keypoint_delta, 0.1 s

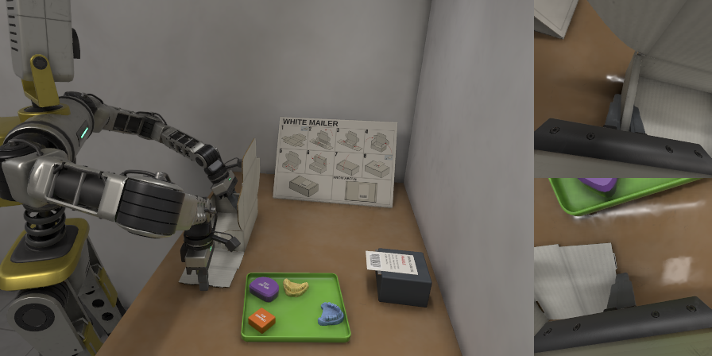R -159 627 757, 1 100 0, -4 0 -100, 0. L -94 618 1136, 49 87 -7, -15 0 -99, 9. Base. Camera 641, 0 41 91, 100 1 0

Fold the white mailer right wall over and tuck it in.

R489485507522498497522498497 L500504500502500509499500492
